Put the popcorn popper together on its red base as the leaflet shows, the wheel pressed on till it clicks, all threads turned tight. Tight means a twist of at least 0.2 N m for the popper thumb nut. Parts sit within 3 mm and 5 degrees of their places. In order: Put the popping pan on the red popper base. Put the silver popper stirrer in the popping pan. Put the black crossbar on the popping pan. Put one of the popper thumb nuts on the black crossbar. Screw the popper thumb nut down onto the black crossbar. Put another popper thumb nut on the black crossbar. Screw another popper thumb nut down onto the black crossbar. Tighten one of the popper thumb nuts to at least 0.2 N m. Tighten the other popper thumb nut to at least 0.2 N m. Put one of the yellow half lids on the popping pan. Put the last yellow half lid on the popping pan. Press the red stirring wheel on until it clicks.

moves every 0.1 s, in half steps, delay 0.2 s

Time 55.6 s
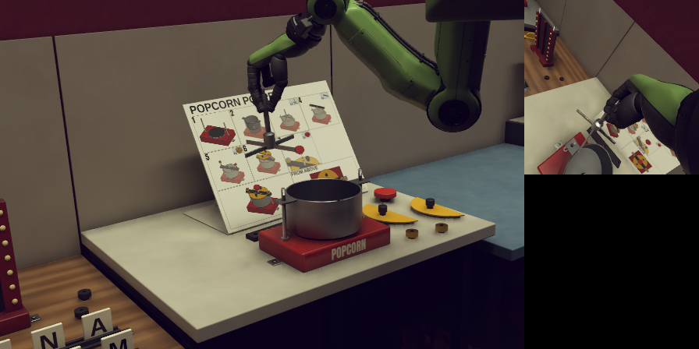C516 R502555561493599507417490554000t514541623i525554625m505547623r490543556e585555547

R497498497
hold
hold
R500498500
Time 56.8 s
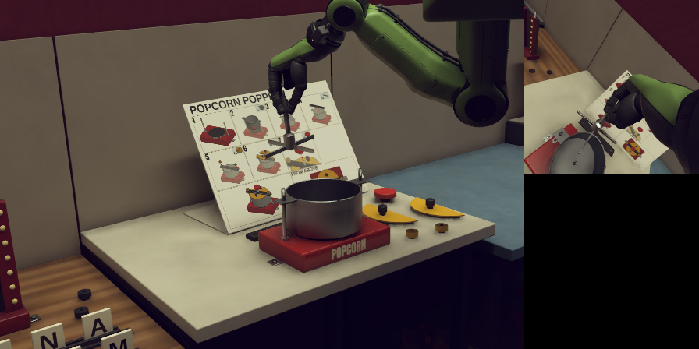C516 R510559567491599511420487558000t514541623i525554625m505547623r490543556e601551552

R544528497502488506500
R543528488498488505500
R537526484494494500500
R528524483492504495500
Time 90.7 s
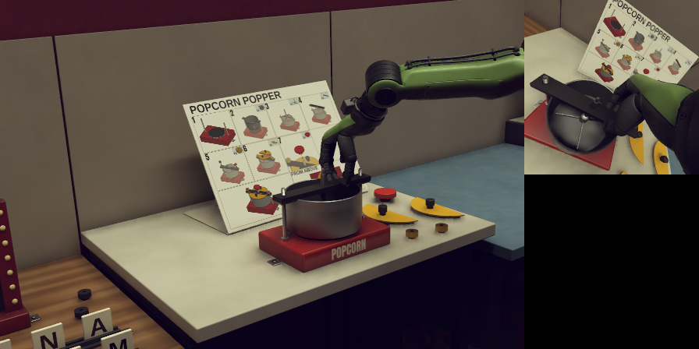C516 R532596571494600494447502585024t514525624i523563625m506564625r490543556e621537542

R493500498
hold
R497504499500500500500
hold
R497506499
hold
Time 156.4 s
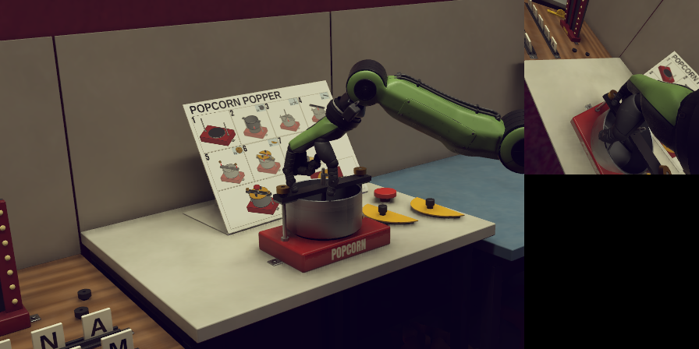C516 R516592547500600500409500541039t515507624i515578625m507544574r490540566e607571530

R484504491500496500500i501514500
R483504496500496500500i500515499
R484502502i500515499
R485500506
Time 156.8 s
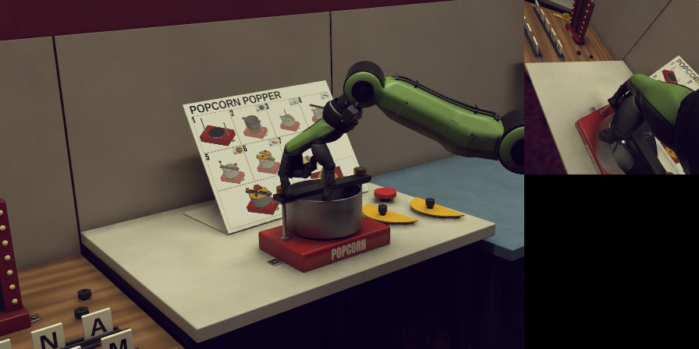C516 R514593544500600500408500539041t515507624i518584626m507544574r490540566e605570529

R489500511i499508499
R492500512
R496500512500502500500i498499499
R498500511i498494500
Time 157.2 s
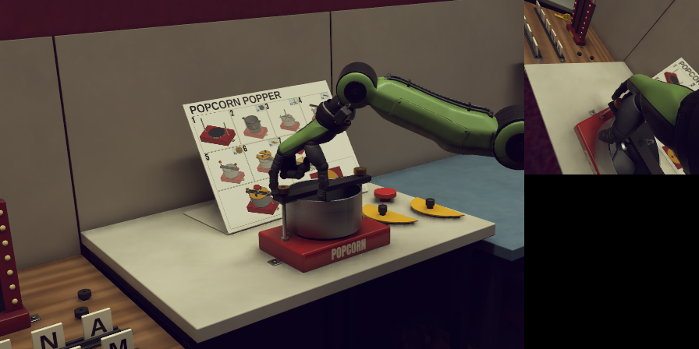C516 R511593546500600500408500538048t515507624i517596625m507544574r490540566e604568528

R500500511500502500500i498492501
R503500514500504500500i497492501
R507500514i497492501
R510500515500504500500i497491500
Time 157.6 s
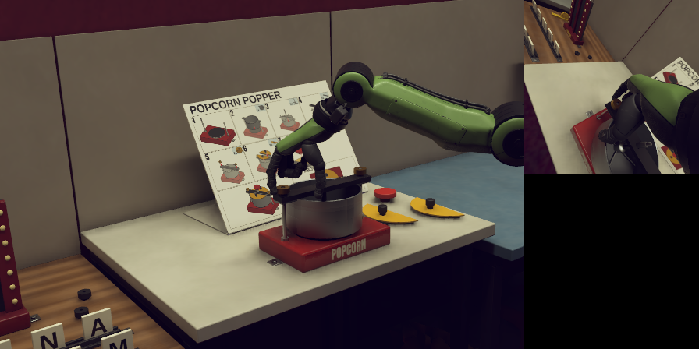C516 R510593547500600500408500539046t515507624i517593625m507544574r490540566e603567529

R514500514500506500500i498489500
R516500513i498488500
R516500509499504498500i499487501
R517500504499504498500i501487501
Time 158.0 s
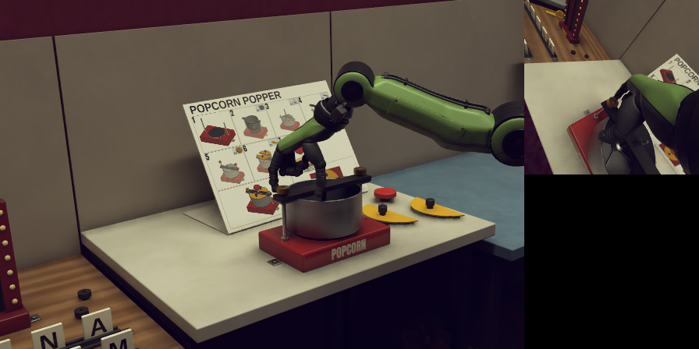C516 R511593550500600500409500542046t515507624i514593625m507544574r490540566e604567530

R515500499i502489501
R513500495
R510500492500500500500i503494500
R508502488
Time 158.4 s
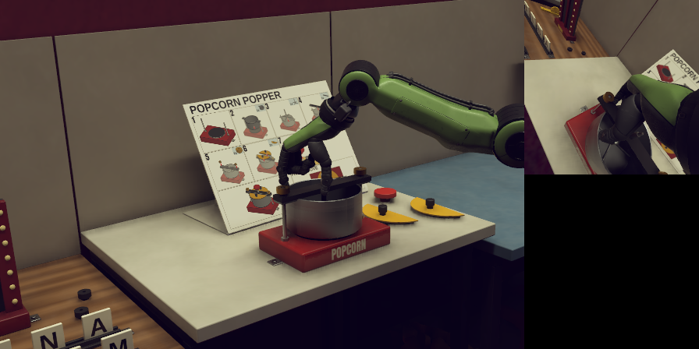C516 R514593552500600500410500544042t515507624i513584625m507544574r490540566e605568532

R505502485500498500500i502499500
R503502484500496500500i502502500
R498502484i502503500
R495502481500494500500i502504500
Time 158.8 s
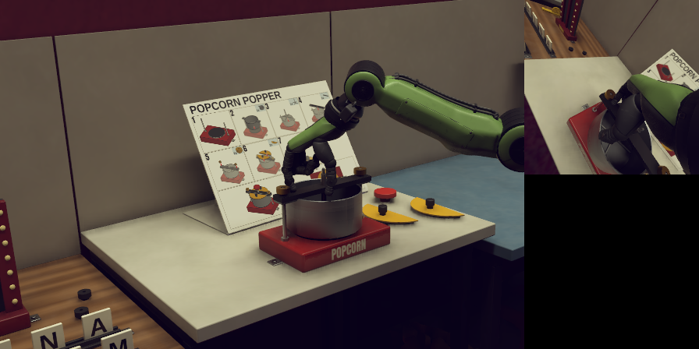C516 R516593550500600500410500544039t515507624i514579625m507544574r490540566e607570532

R492500479i502506500
R490500478500494500500i503508501
R487502481500494500500i503510501
R484504485500494500500i503512500
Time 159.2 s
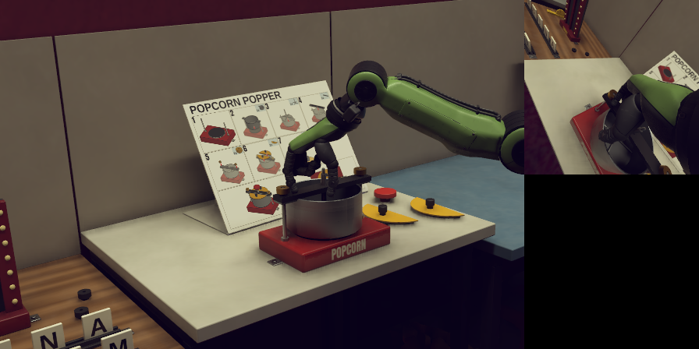C516 R516593548500600500409500542039t515507624i515578625m507544574r490540566e607571530

R481504490i502514500
R482504492499496498500i501515499
R482502498i500516499
R484502504500498500500i500514498
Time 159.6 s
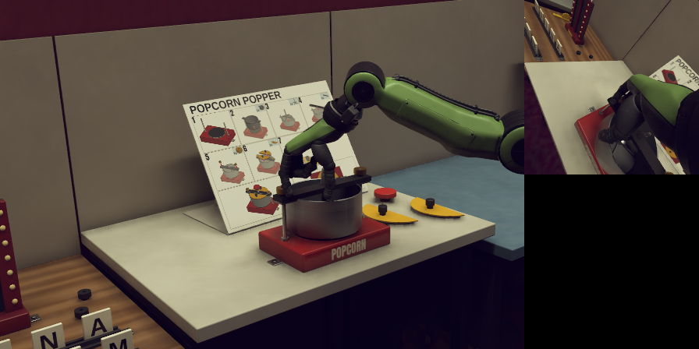C516 R514593545500600500408500539040t515507624i518580626m507544574r490540566e606570529

R488500509i499511498
R492500512500502500500
R496498512i497495501
R498500511500502500500i498491501
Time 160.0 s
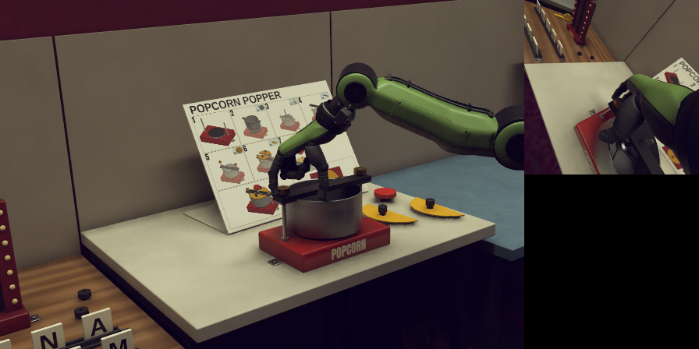C516 R511593546500600500408500538048t515507624i518596624m507544574r490540566e604568529

R500500511500502500500i497490501
R504500511500504500500i498490501
R509500514500504500500i497490501
R512500515500504500500i498489501
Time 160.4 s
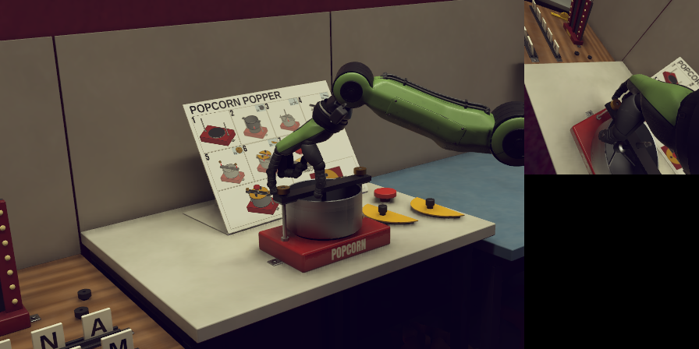C516 R510593548500600500408500539046t515507624i516593625m507544574r490540566e603567529

R515502516500506500500i497488500
R516502515i498486500
R519500512499504498500i498485500
R520500508499504498500i500485500
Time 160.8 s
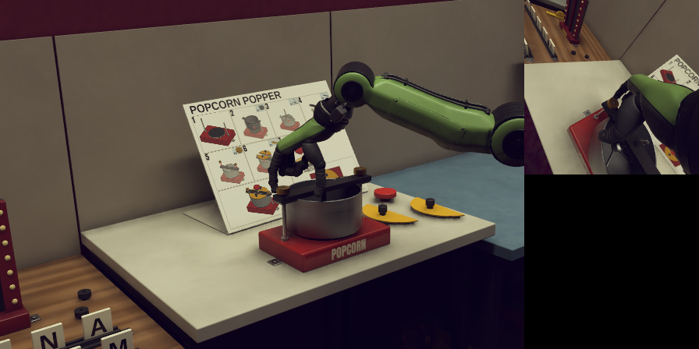C516 R511593550499600500409499542046t515507624i515593625m507544574r490540566e604567530

R517500500i501485500
R512500493i502492500
R509500490i502497500
R507502491i501501500
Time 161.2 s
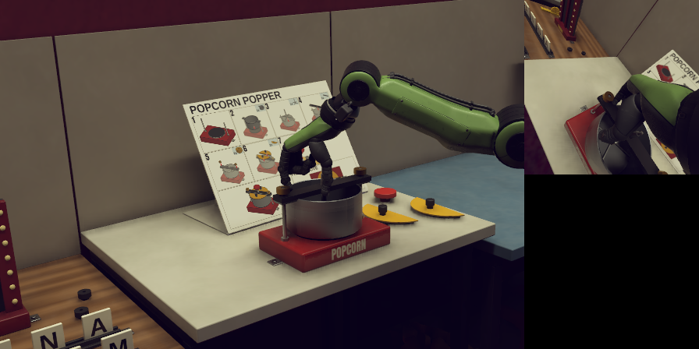C516 R515593551500600500410500544039t515507624i514577625m507544574r490540566e606569532

Ri501504500
Ri501505501
Ri501506501
Ri501507500
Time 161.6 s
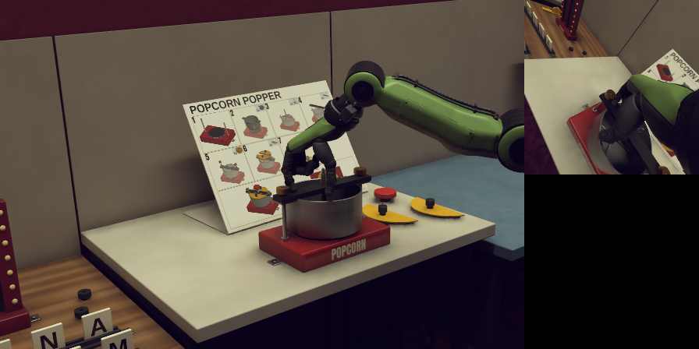C516 R516593550500600500410500544039t515507624i514579625m507544574r490540566e607570532

Ri502507500
Ri502508500
Ri502509500
Ri501510500
R495500493500498500500i501511499
R495500487500496500500i501511499
R494500483i502511499
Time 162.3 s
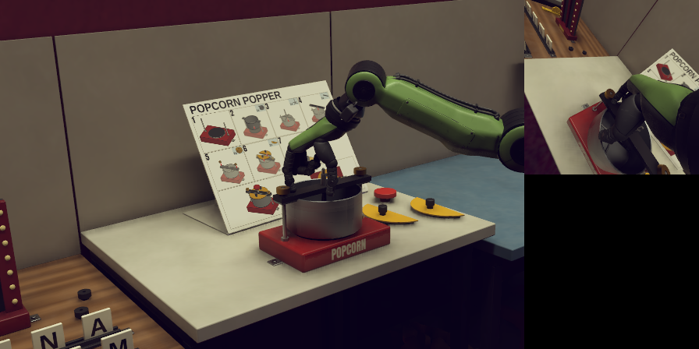C516 R517593550500600500410500544041t515507624i515583626m507544574r490540566e607571532

R491500482500494500500i503511499
R488500479
R485500478500494500500
R480498475501492502500i506509500
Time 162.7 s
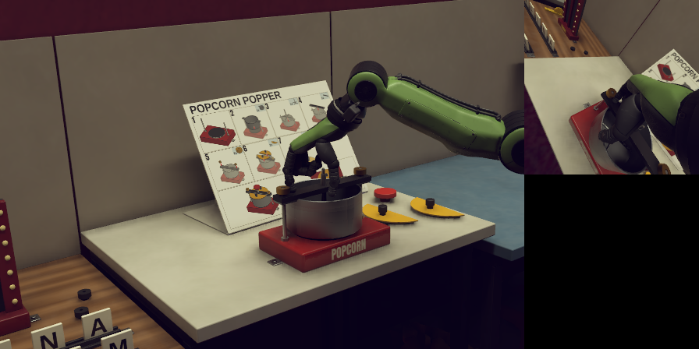C516 R517593549500600500410500543043t515507624i513586625m507544574r490540566e607571531

R478498474
R496502495500500500500i507509500 B500500500
Ri508510500
hold
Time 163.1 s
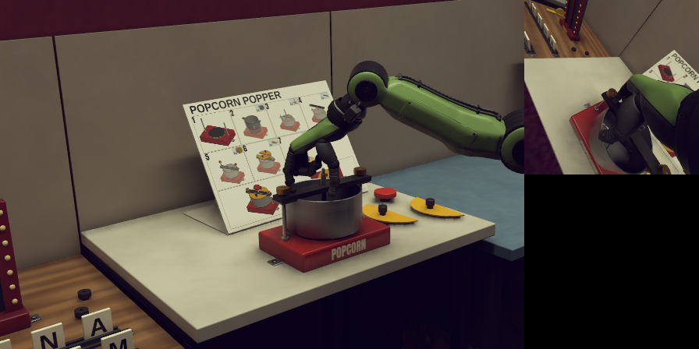C516 R518593550500600500410500543043t515507624i514587625m507544574r490540566e607571531

R490502491499496498500
Ri505507499
Ri504506499
R490502491
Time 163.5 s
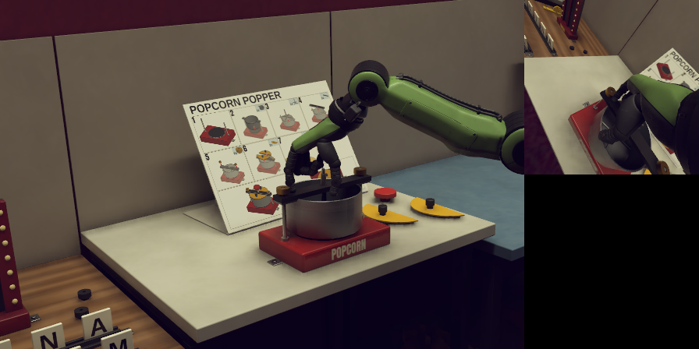C516 R518593550501600500410501544044t515507624i516588626m507544574r490540566e607571531

R493498494501498502500i503506500
R499496498501500502500
R502496499i502506500
R504496499500500500500
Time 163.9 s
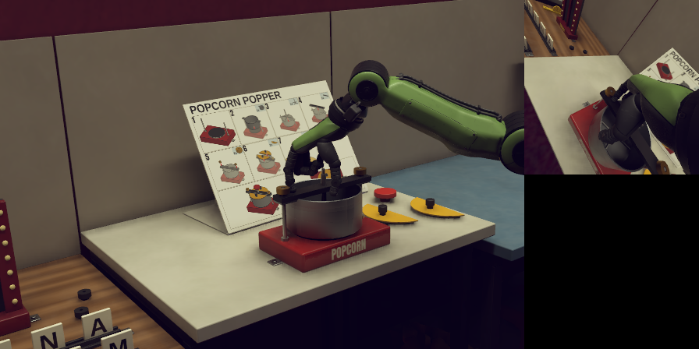C516 R518593550500600500410500544044t515507624i517588625m507544574r490540566e608571532

Ri501503500
Ri501501500
Ri500499500
hold
Ri499498500
Ri499498500
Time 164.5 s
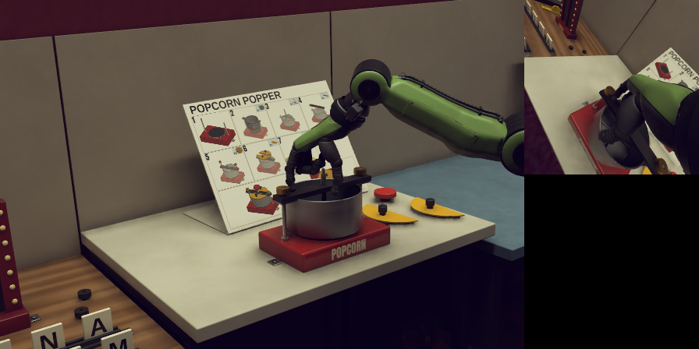C516 R519593550500600500411500545045t515507624i518591626m507544574r490540566e608572532

R500492500i497497500
R501480502i498497500
R501470502
R501464502500502500500
R507456506500504500500
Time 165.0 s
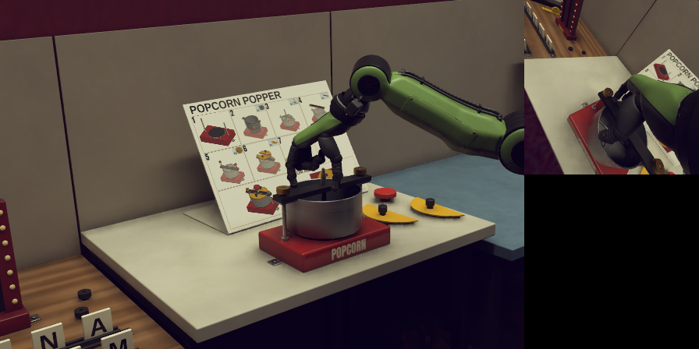C516 R519590550500600501411500545044t515507624i515587626m507544574r490540566e608571532

R514446514500508500500
R531448531497516499500
R548458548497526499500
R560474557497530499500
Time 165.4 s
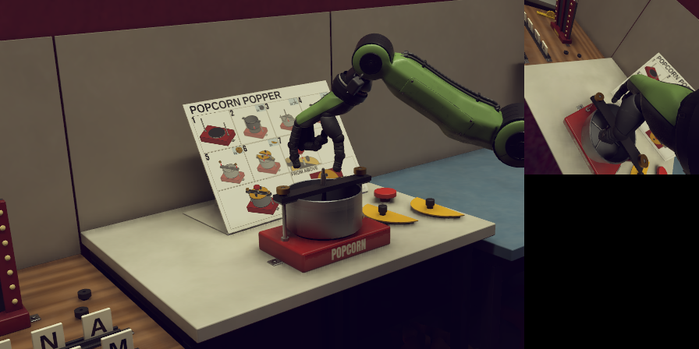C516 R522579553500600500414500550043t515507624i515587626m507544574r490540566e606568535

R562488558499532498500
R562502556499534498500
R563514553499534498500
R561528550502532499500
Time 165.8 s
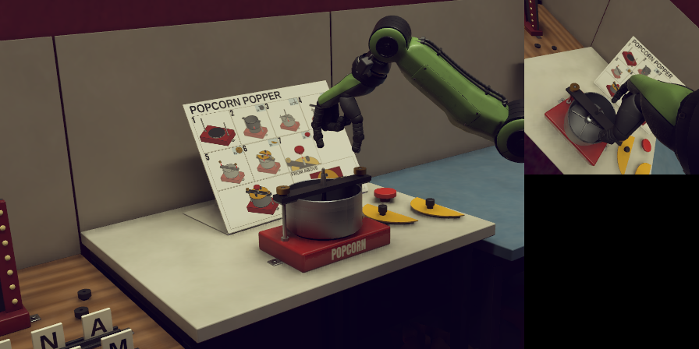C516 R534576565501600499428501569043t515507624i515587626m507544574r490540566e612569544

R555544545503528501500
R540550534503518501500
R522550518502510499500
R508534505
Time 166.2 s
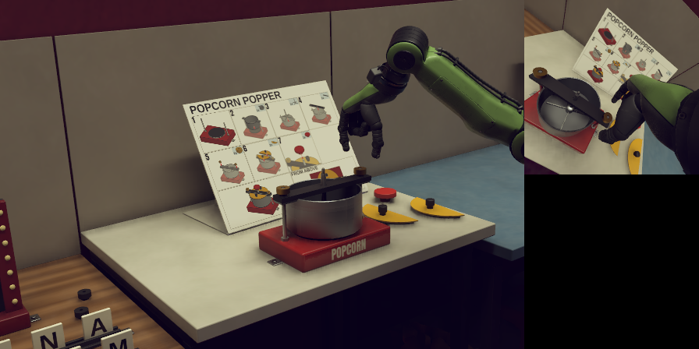C516 R545584574500600500442500582043t515507624i515587626m507544574r490540566e623574551

R503516501
hold
hold
hold
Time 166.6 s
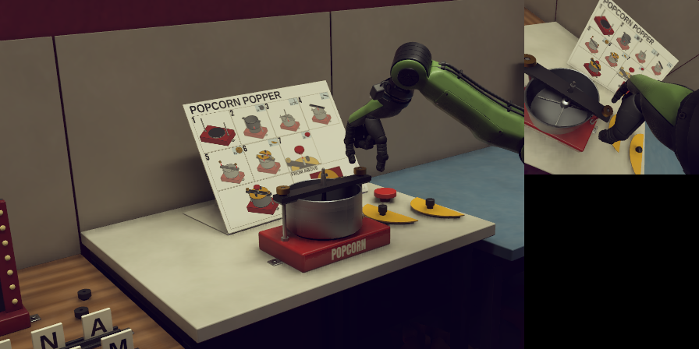C516 R546588575500600500444500583043t515507624i515587626m507544574r490540566e625576551

hold
hold
R499498498
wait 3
R499504498
R499508498
